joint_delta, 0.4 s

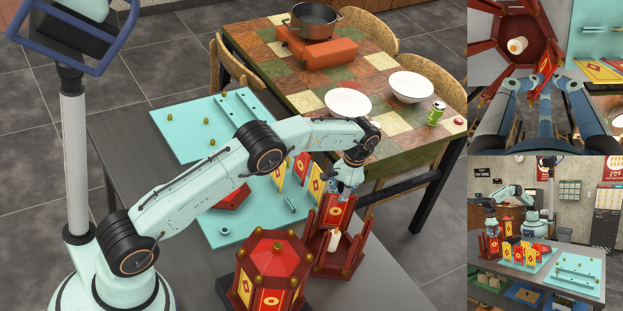R joints 0 52 53 1 72 -56, 657 0 1002, -2 1 -100, 57 82 0, 0, tips 0 -10 146, 6 4 146, -6 4 146. Torso joints 312. Base. Camera -242 -743 2186, 40 60 -69, 87 -49 8

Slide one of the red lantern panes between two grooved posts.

R500507507500484500500t500508496i490494494m509494494 B500500500
